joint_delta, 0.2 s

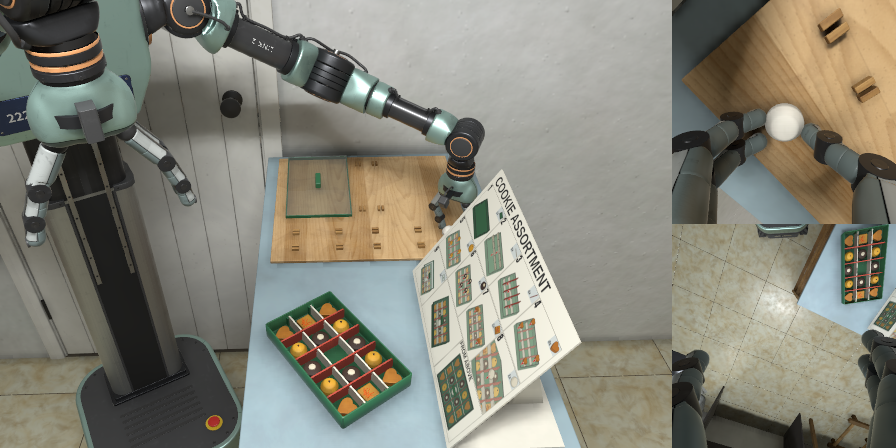R joints 108 -21 9 7 -116 -67, 623 -10 1379, 0 0 -100, 0 100 0, 126, tips 0 -75 146, 12 74 147, -12 74 147. L joints 10 56 46 58 -75 -14, 359 707 875, 0 0 -100, -92 -39 0, 29, tips 0 23 145, 12 -23 147, -12 -22 146. Torso joints 830. Base. Camera 1149 -49 1741, -68 38 -63, 50 87 0

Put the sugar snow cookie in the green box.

R498500503499498500500i500500500m500500500 L500500500500500500483t500496498i500504498m500502499 B500500500
